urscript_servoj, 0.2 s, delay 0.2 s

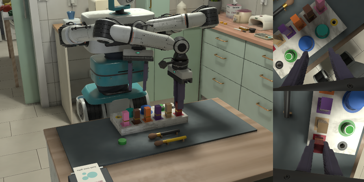R joints 105 -12 -109 66 -67 76 -17, 446 120 82, 0 1 -100, -100 1 0, 21. L joints 107 16 -92 130 86 -80 85, 315 -15 133, 27 -16 -95, -50 -86 0, 51. Torso joints 305. Base. Camera 1631 -549 698, -86 35 -38, 38 93 -1
servoj([1.8365, -0.2138, -1.9056, 1.1434, -1.1618, 1.3287, -0.3006]) # right
rq_move(213) # right
servoj([1.8628, 0.2824, -1.6080, 2.2610, 1.4989, -1.3917, 1.4789]) # left
rq_move(154) # left
set_torso([0.305])
set_base([0.000, 0.000, 0.0000])

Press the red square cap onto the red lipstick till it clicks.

servoj([1.8547, -0.2155, -1.9026, 1.1415, -1.1458, 1.3417, -0.3049]) # right
rq_move(239) # right
servoj([1.8654, 0.2834, -1.6046, 2.2593, 1.5035, -1.3934, 1.4766]) # left
